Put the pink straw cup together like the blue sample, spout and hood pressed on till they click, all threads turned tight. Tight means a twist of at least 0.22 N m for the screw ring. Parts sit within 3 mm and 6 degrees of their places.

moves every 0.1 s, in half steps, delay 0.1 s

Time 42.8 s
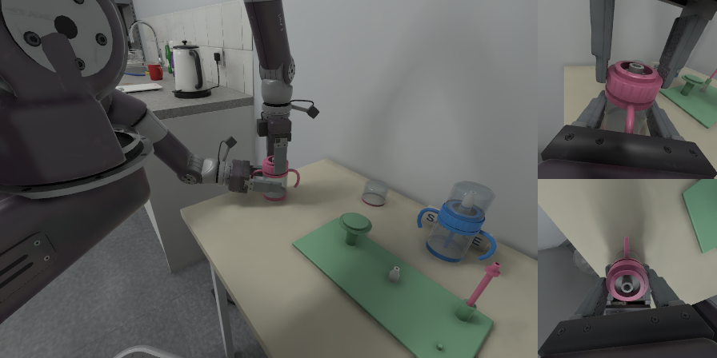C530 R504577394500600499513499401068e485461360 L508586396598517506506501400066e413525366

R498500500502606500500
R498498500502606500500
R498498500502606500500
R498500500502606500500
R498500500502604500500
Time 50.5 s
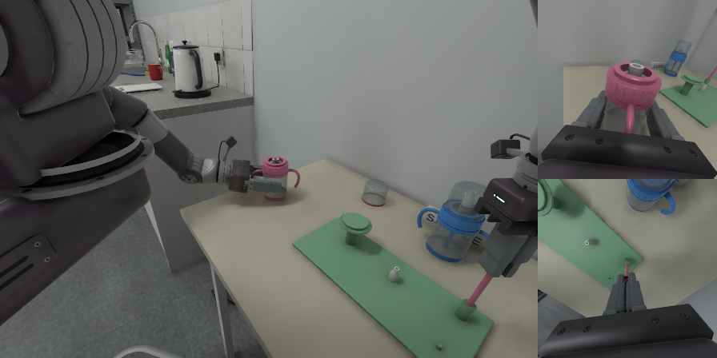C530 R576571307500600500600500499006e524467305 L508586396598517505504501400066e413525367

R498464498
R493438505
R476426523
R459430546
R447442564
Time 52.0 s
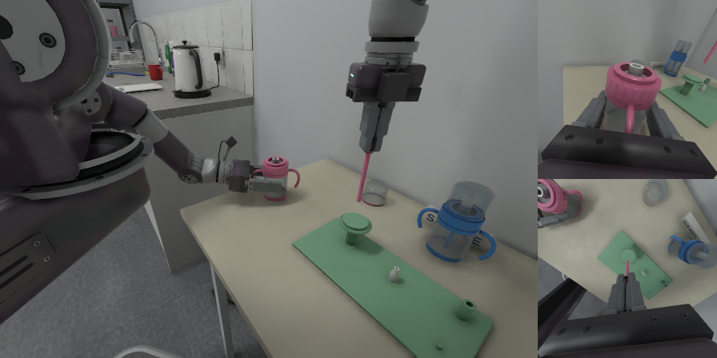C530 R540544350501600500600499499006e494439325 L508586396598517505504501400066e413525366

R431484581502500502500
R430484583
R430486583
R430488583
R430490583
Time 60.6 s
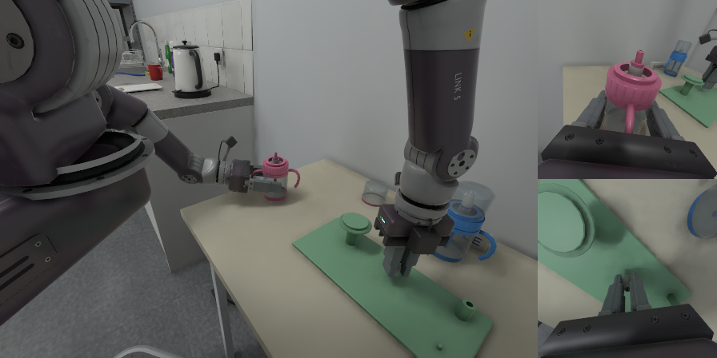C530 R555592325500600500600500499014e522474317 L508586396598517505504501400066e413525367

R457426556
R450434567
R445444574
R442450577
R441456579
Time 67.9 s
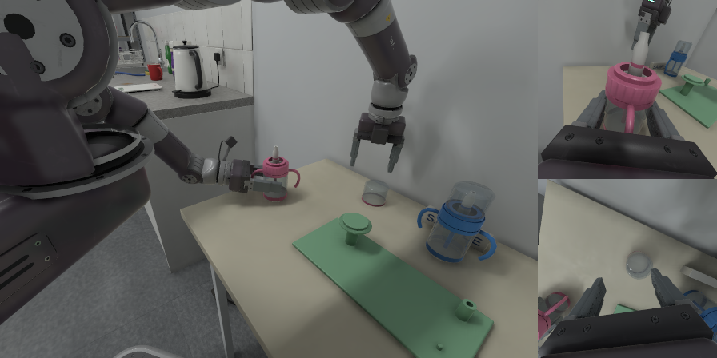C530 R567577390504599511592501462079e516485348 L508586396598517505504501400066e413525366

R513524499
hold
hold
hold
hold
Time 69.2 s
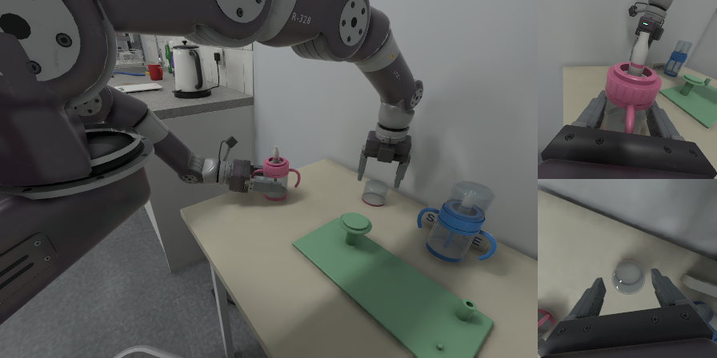C530 R572588390505599512591500458079e518498348 L508586396598517504504501400066e413525366

R497538497502500498500
R496532499
R498518500
hold
hold
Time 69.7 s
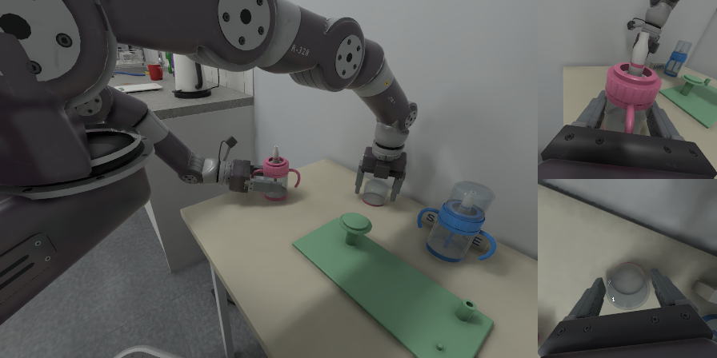C530 R572597390506599512591500458079e518507348 L508586396598517505504501400066e413525366

hold
hold
hold
R497498497500500500471
hold
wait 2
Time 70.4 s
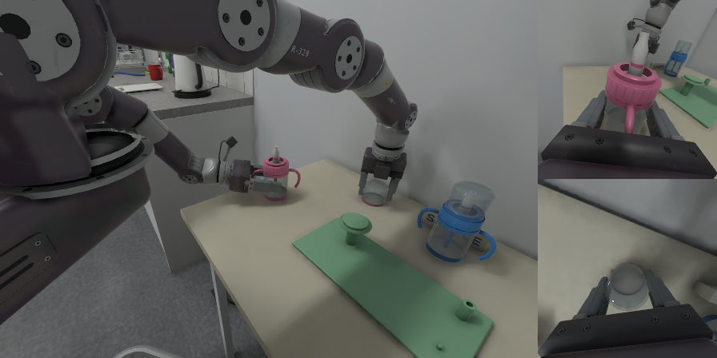C530 R572597390506599513591500458061e518507348 L508586396598517505504501400066e413525366

R492482500
R484456500500498500500
R465436502500496500500
R440426503500494500500
R421424505500494500500
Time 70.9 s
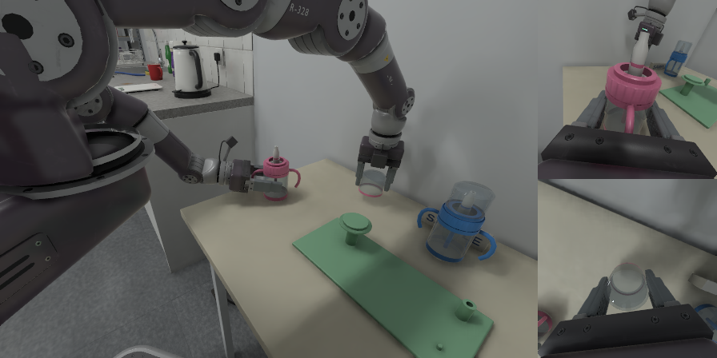C530 R567588390506599513592499460061e517495348 L509586396598517504504501400066e413525366

R410428507498492502500
R406436508497490503500
R406440508500490502500
R404442507500492502500
R402444507500490502500
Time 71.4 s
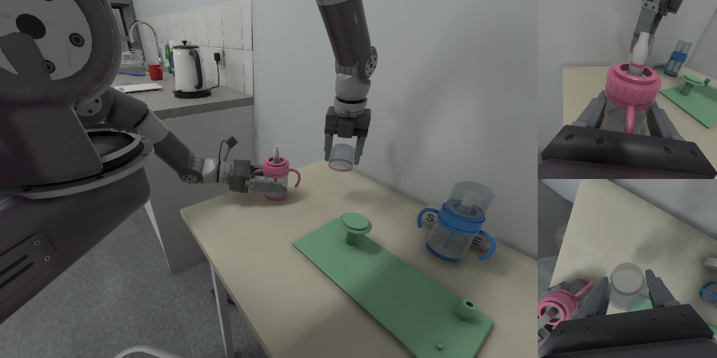C530 R543570392506599514594499467061e504467349 L509586396598517504504501400066e413525366

R400446507500490502500
R398450508500492502500
R396456508499492504500
R395464510500492502500
R404486507500492502500
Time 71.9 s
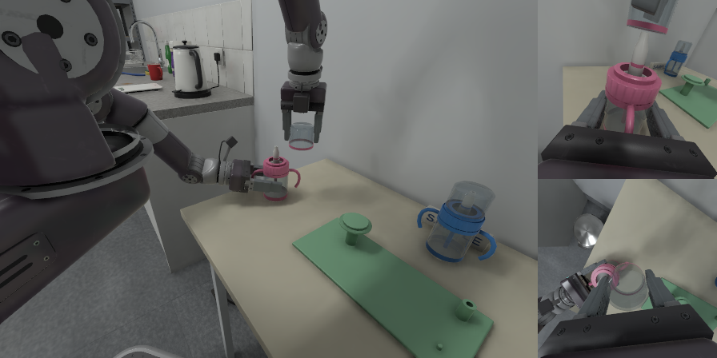C530 R517557394504599514597499475061e488450348 L509586396598517504504501400066e413525366

R427518504
R454544502500496502500
R479556502
R494544501
R498518500
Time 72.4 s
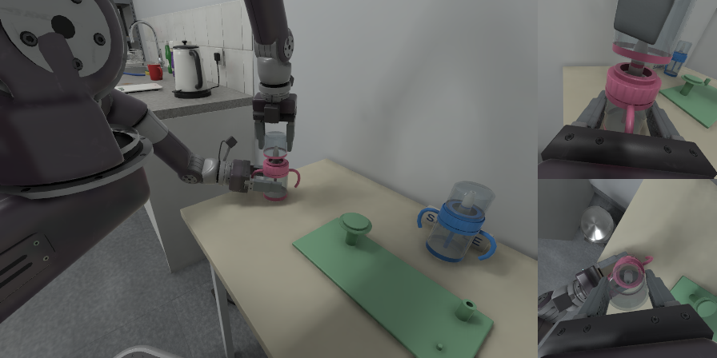C530 R504566395503599513598500479061e481451351 L508586396598517504504501400066e413525366

hold
hold
R498498500
R500500500
R500502500
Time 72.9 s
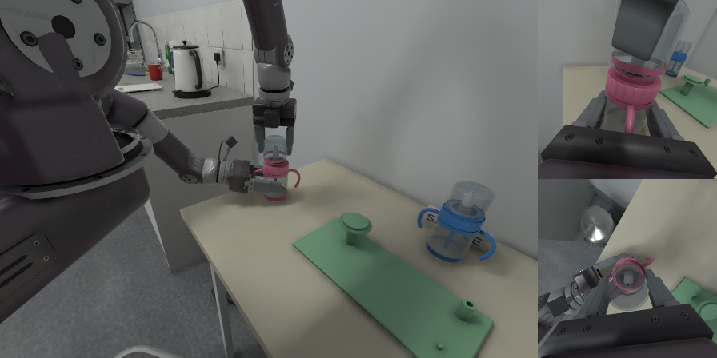C530 R504567395503599514598500479061e482452352 L508586396598517505504501400066e413525366

R500504498
R500506498
R500506500
R498508500
R498508500
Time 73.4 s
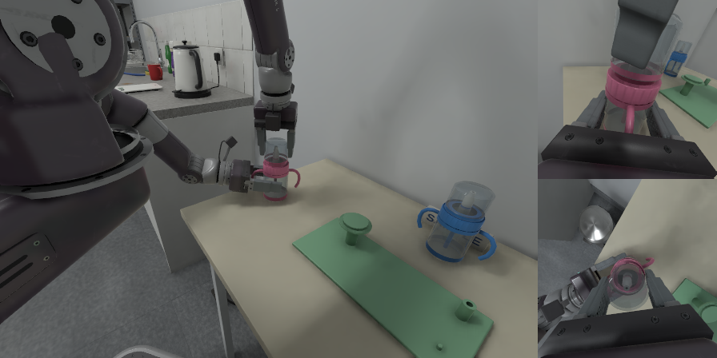C530 R504569395503599514598500479061e483454353 L508586396598517505504501400066e413525366

R498506500
R498504498
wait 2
R497506497
R497510497
R497512497
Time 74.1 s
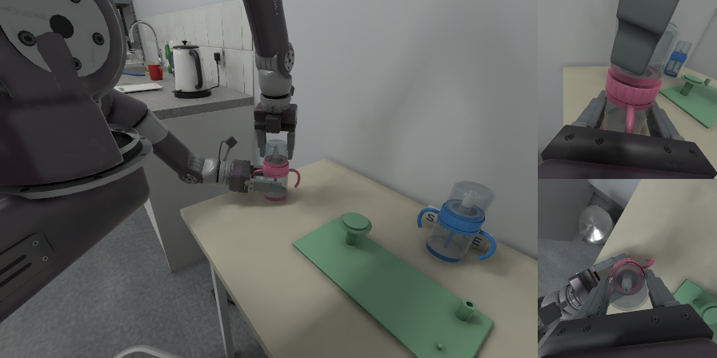C530 R504570395504599514598499479061e483455354 L508586396598517505505501400066e413525366

R497516497
R497520497
R497522495
R497522495
R497524495
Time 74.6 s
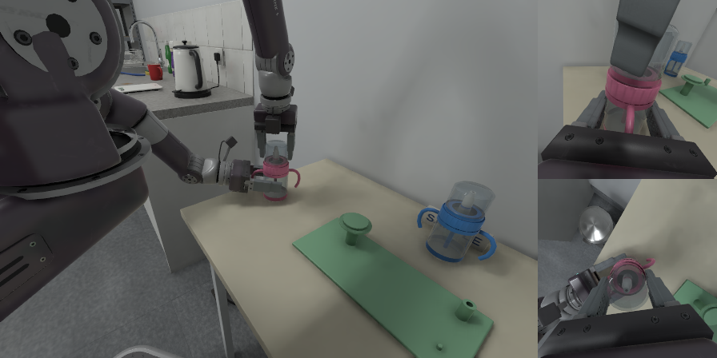C530 R504570395503599514598500479061e483455354 L508586396598517505505501400066e414526367

R497528495
R500500500500500500500 L500500500
R498500500498500500500
hold
R497500497
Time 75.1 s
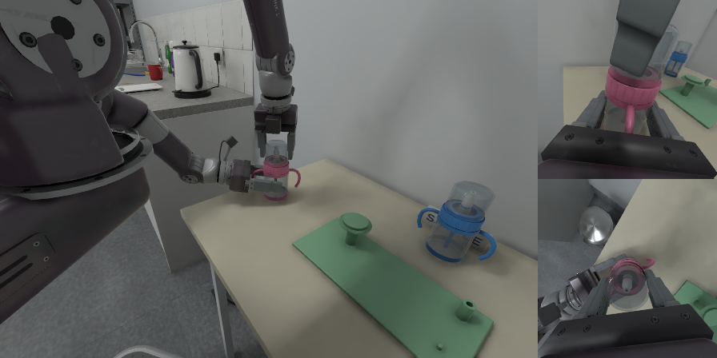C530 R504570396503599515598500479061e483455354 L509586396599517504505500400066e414525367

hold
hold
R498498500500500500500 L498498500500500500500
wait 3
R498498500500500500521 L498498500500500500518
hold
hold
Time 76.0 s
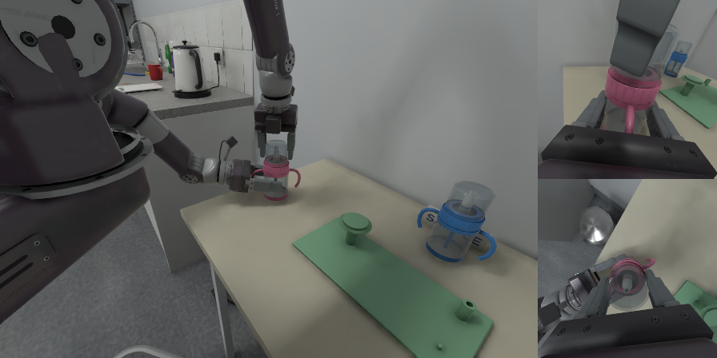C530 R504570396503599515598500479063e483455354 L509586396598517504504500400078e413525367

R497498497
R497496497 L497496497
R497482497 L478496497
R498460498 L455498498500502498500
R498438500 L437496496
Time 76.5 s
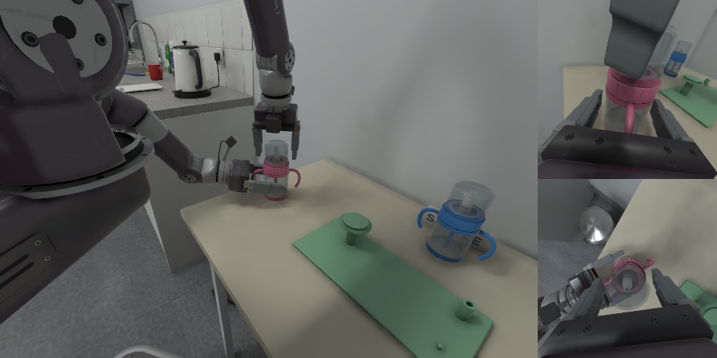C530 R504569396503599515598500479082e483454353 L507586396598517505505500400084e413524367

R496422499 L425490496
R497422497 L423486495
R498434498 L431484495
R498460500 L458488497
L484496498
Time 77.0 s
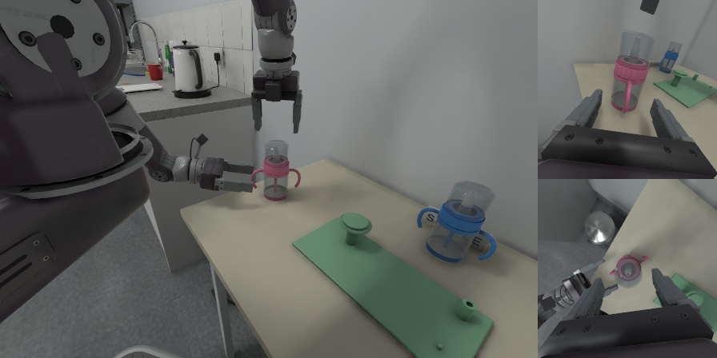C530 R504551395503599515598500479082e478443345 L489584395599516504504501400084e405516369

L496500499
hold
hold
hold
hold
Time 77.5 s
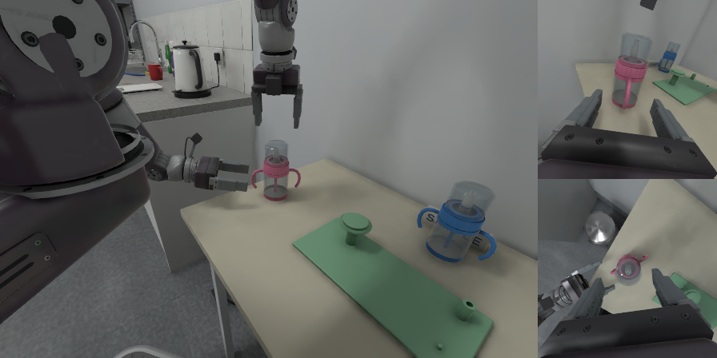C530 R504549396503599515598500479082e478442345 L487584395599516504504501400084e404515369

hold
hold
hold
hold
hold
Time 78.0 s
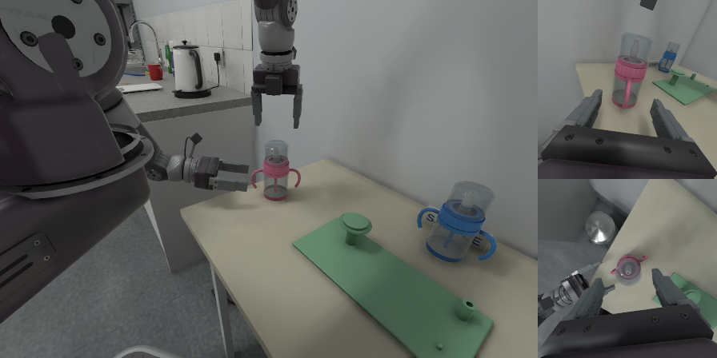C530 R504549396503599515598500479082e478442345 L487584395599516504504501400084e404515369

hold
hold
hold
hold
hold
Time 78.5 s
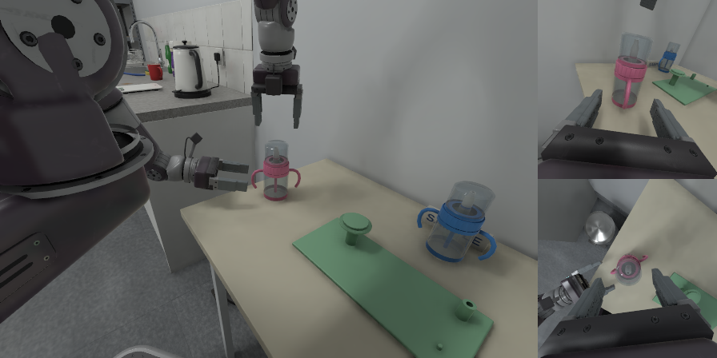C530 R504549396503599515598500479082e478442345 L487584395599516504504501400084e404515369

done
